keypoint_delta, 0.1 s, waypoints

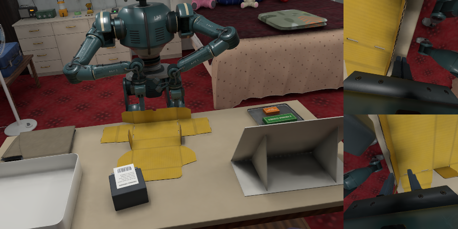R -197 689 1268, 0 100 -6, 10 -6 -99, 36. L -32 748 1319, 0 100 -3, -11 3 99, 3. Base. Camera 1593, -4 51 86, 100 8 0

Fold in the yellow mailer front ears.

R498520509499500500498500500 L505501509496499541506500468 B500500500
